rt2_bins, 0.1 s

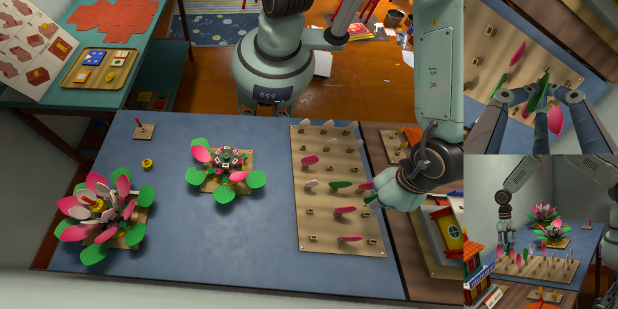R 485 248 109, -5 11 -99, 99 9 -4, 0, tips 0 -9 146, 6 5 146, -6 4 146. Base. Camera 687 -99 652, -50 -5 -86, -7 100 -1

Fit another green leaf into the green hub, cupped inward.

0 124 121 132 121 133 139 255 128 128 128 128 128 128 128 128 128 128 128 128
